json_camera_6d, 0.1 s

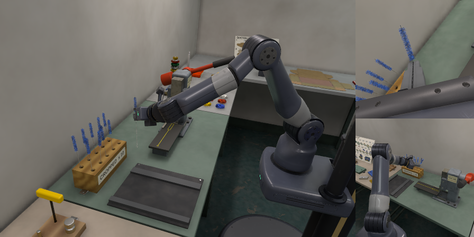R -162 -10 1019, -63 7 78, 78 -2 63, 1. Base. Camera 660, 6 -89 -46
{"arm": {"position": [-0.162, -0.010, 1.019], "rotation": [-0.062, -0.997, 0.044, 0.777, -0.020, 0.630], "gripper": 0.001}, "base": [0.000, 0.000, 0.000]}

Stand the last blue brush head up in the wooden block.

{"arm": {"position": [-0.177, -0.011, 0.999], "rotation": [-0.050, -0.995, -0.092, 0.715, -0.100, 0.692], "gripper": 0.000}, "base": [0.000, 0.000, 0.000]}
